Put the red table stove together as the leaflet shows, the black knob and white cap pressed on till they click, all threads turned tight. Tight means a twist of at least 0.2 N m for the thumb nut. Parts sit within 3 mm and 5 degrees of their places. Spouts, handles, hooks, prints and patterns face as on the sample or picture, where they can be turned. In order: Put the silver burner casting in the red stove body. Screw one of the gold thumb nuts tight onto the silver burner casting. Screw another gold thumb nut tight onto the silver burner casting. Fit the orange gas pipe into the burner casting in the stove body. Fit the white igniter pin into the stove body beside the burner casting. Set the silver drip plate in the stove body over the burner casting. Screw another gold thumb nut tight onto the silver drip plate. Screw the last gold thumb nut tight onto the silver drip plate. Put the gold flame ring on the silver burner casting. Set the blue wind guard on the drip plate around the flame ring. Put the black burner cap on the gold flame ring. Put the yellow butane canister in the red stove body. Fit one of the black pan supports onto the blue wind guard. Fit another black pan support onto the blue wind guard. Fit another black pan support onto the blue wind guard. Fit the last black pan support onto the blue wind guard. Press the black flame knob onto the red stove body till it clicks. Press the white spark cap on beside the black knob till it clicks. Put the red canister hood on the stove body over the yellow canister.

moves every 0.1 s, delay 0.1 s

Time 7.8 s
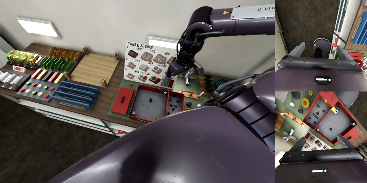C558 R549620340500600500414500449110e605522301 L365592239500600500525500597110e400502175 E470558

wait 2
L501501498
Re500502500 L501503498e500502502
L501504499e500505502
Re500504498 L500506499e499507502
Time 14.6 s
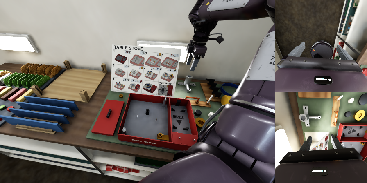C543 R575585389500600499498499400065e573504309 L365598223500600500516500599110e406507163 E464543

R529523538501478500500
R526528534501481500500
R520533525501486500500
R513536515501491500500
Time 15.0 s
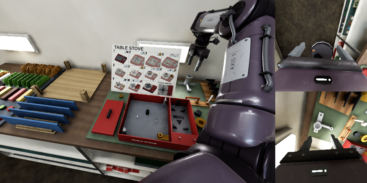C543 R587596405500600499529499404065e566516324 L365598223500600500516500599110e406507162 E464543

R506532507501495500500
R501524502
R499512500
R499503498
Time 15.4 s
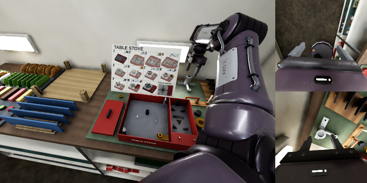C543 R589609408500600500535500406065e566526329 L365598223500600500516500599110e406507162 E464543

hold
hold
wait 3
R499498497
hold
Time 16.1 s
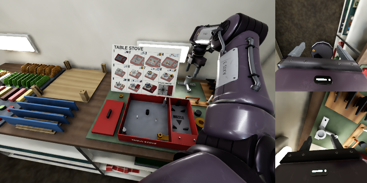C543 R589609408500600500535500406065e567526329 L365598223500600500516500599110e406507162 E464543

R500498498
hold
R500499499
R500504499
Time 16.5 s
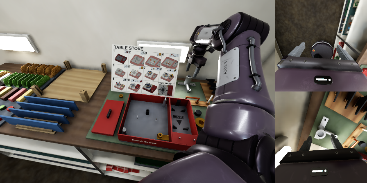C543 R589609408500600500535500406065e567525329 L365598223500600500516500599110e406507162 E464543

R501511500
R502518500500499500500
R502522500
R501522499
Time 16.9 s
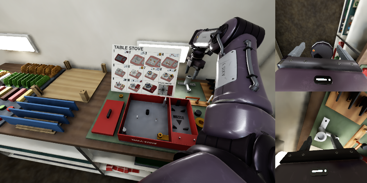C543 R590615408500600500536500407065e568528330 L365598223500600500516500599110e406507162 E464543

R500517498
R500510498
hold
R499499499
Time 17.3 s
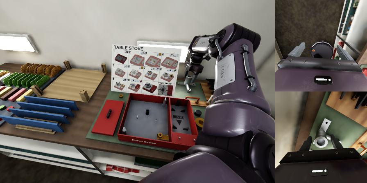C543 R590622408500600500536500407065e569532331 L365598223500600500516500599110e406507162 E464543

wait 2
R500499499500500500460
R500499498500500500460
R500499498500500500460
hold
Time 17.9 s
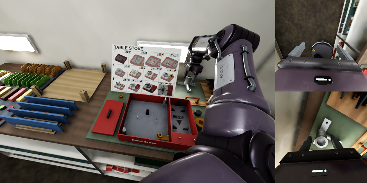C543 R590622408500600500536500407065e568532331 L365598223500600500516500599110e406507162 E464543

hold
R500498499500500500460
R500498499500500500461
hold
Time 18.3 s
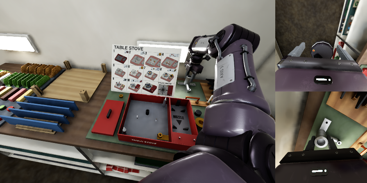C543 R590622408500600500536500407039e568532331 L365598223500600500516500599110e406507162 E464543

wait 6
R500498498
hold
hold
R500487498
R500476498
R498464496
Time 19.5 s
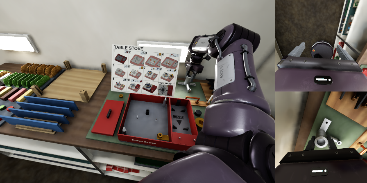C543 R590621408500600500536500407039e568531330 L365597223500600499516501599110e406507162 E464543

R496458492
R492456485
R488461477
R483468466
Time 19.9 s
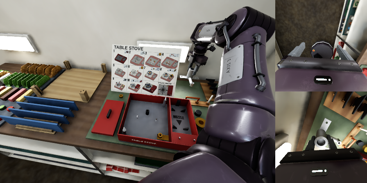C543 R588604405500600500536500407039e568520326 L365598223500600499516501599110e406507162 E464543

R479475457
R475482452
R472487452500500501500
R469492454e529493468
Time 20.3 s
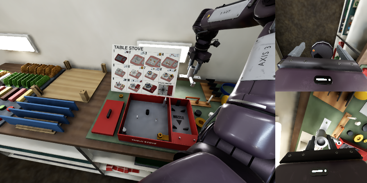C543 R579593389500600500536500407039e574505310 L365598223500600499516500599110e406507163 E464543

R465495455e527500474
R462498458499500500500
R459501461
R456504464
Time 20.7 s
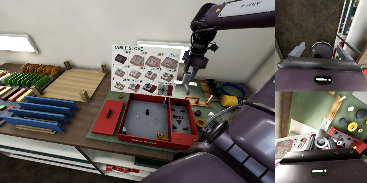C543 R565591370500600501536501407039e585503297 L365598223500600500516500599110e405507163 E464543

R455506466
R455507468
R455508469
R455508468
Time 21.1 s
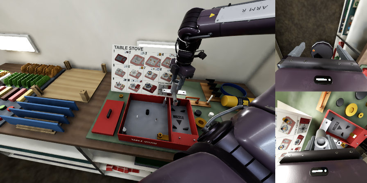C543 R545594355500600501536500407039e589505295 L365598223500600500516500599110e406507163 E464543

R455508468e490499513
R456508468e485497514
R456509469
R461516473
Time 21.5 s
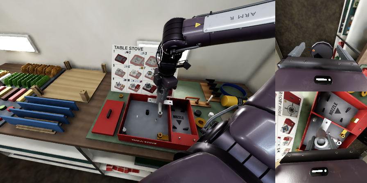C543 R525598341500600501536500407039e585505300 L365598223500600500516500599110e406507163 E464543

R468523478
R481525486
R493522494
R499513499
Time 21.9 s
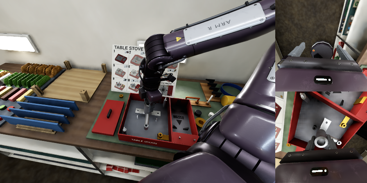C543 R512605332500600500536500407039e577505308 L365598223500600500516500599110e406507163 E464543

hold
R501499499
hold
hold
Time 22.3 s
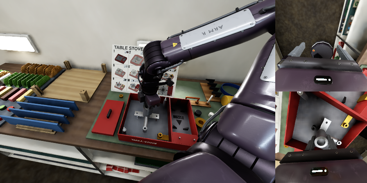C543 R511610332499600500536500407039e576506310 L365598223500600500516500599110e406507163 E464543

hold
R502500500
R502501501
hold
hold
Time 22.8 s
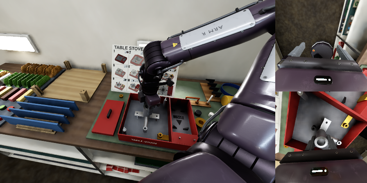C543 R511611332500600500536500407039e576506310 L365598223500600500516500599110e406507163 E464543

hold
R501500500
R501502499
R502504499499500499500
R502504499
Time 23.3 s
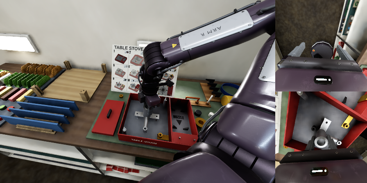C543 R512612332500600500536500407039e576506311 L365598223500600500516500599110e406507163 E464543

R501504499
R501505499
R501505499
R501504499
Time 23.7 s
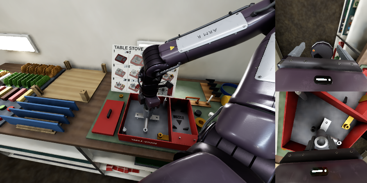C543 R512614332501600499536499407039e574507312 L365598223500600500516500599110e406507163 E464543

R501504499
R501505499
R501505499
R501504499
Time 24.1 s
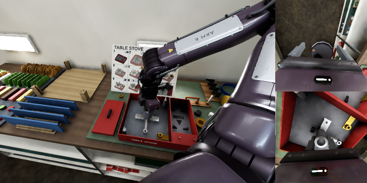C543 R512617332501600499536499407039e574507313 L365598223500600500516500599110e406507163 E464543

R501504500
R501504500
R501504499
R501504499
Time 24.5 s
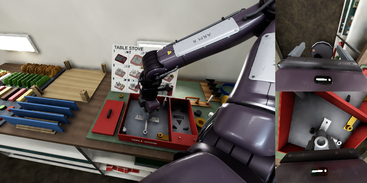C543 R512619332501600499536499407039e573508315 L365598223500600500516500599110e406507163 E464543

hold
R501499499
hold
R501499500
hold
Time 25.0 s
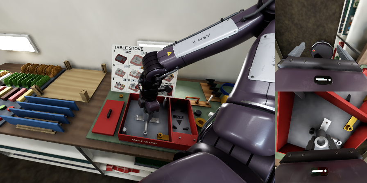C543 R512619331501600499536499407039e573508315 L365598223500600500516500599110e406507163 E464543

hold
hold
R500499500500500500517
hold
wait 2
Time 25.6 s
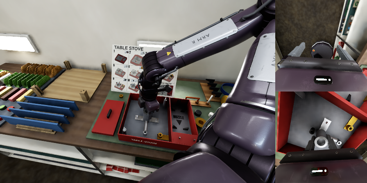C543 R512619332501600499536499407039e573508315 L365598223500600500516500599110e406507163 E464543

hold
R501500499
R501498499
R501491499
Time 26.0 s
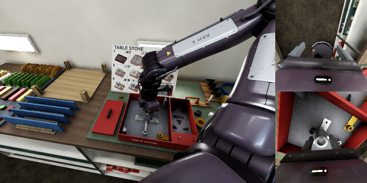C543 R512619332501600499536499407056e573508315 L365598223500600500516500599110e406507163 E464543

R501483499
R501476499
R501473501
R500474505e506498494
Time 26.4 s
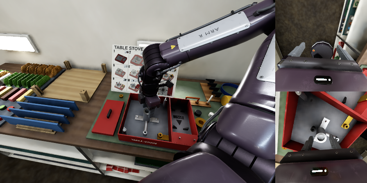C543 R512611332500600499536499407056e575506312 L365598223500600500516500599110e406507163 E464543

R498479513e503503501
R496491526e491502508
R494502536500500500500
R493508541501500500500e480505519
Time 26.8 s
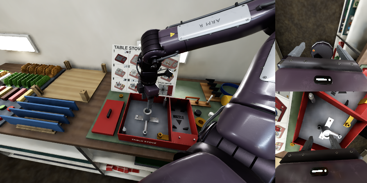C543 R510604340500600499536499407056e575506311 L365598223500600500516500599110e406507163 E464543

R493509540e482510520
R495507531
R497504519
R499501508
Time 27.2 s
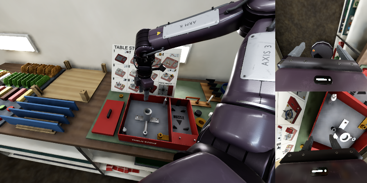C543 R507608355501600499536499407056e567509318 L365598223500600500516500599110e406507162 E464543

hold
hold
hold
B501501500
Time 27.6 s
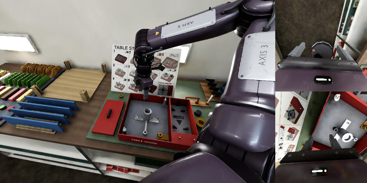C543 R507608357500600500536500407056e566509319 L365598223500600500516500599110e406507163 E464543

B504509500
B510523500
R498499499 B517537499
B521545499
